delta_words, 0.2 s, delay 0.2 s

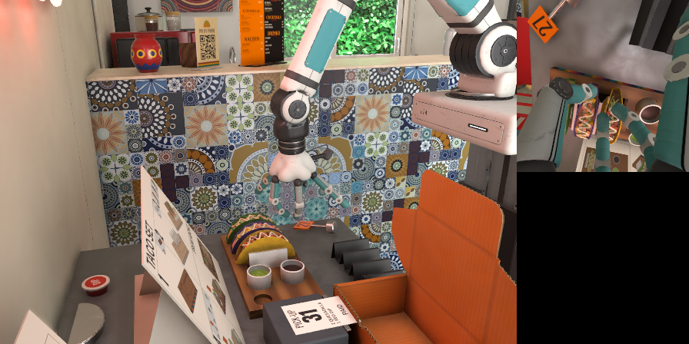R 76 411 939, 5 100 8, -45 9 -89, 30, tips 0 -26 146, 113 -37 129, 12 17 146, -13 17 146, -113 -36 129. Base. Camera 1360, -1 32 95, 100 2 0

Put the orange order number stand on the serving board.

R right 51 down 19 away 87 tipnear 3 cw 1 tipleft 2 close 5t500504500i500501500m499499500r501499500l500500500
